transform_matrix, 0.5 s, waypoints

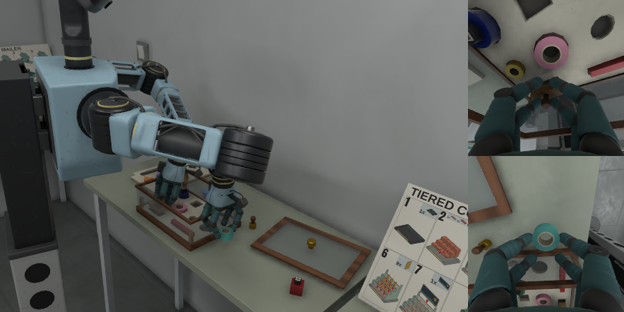R 349 -187 70, 0 0 -100, -98 -21 0, 36, tips 19 -26 131, 19 26 131, -19 22 131, -19 -23 131. L 266 47 53, -32 8 -95, -21 -98 -1, 9, tips 19 13 131, 19 -13 131, -19 -14 131, -19 14 131. Base. Camera -111 -1037 704, 46 80 -40, 88 -48 4
right matrix: 0.205 -0.979 -0.001 0.349 -0.979 -0.205 -0.002 -0.187 0.001 0.001 -1.000 0.070; gripper: 0.036; thumb: 0.019 -0.026 0.131; index: 0.019 0.026 0.131; middle: -0.019 0.022 0.131; ring: -0.019 -0.023 0.131
left matrix: 0.925 -0.210 -0.317 0.266 -0.194 -0.978 0.081 0.047 -0.326 -0.013 -0.945 0.053; gripper: 0.009; thumb: 0.019 0.013 0.131; index: 0.019 -0.013 0.131; middle: -0.019 -0.014 0.131; ring: -0.019 0.014 0.131
base: 0.000 0.000 0.000

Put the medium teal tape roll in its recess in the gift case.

right matrix: 0.205 -0.979 -0.001 0.349 -0.979 -0.205 -0.002 -0.187 0.002 0.001 -1.000 0.070; gripper: 0.022; thumb: 0.019 -0.024 0.131; index: 0.019 0.021 0.130; middle: -0.019 0.022 0.130; ring: -0.019 -0.022 0.130
left matrix: 0.928 -0.191 -0.319 0.265 -0.174 -0.981 0.082 0.047 -0.329 -0.020 -0.944 0.038; middle: -0.019 -0.005 0.128; ring: -0.019 0.004 0.128
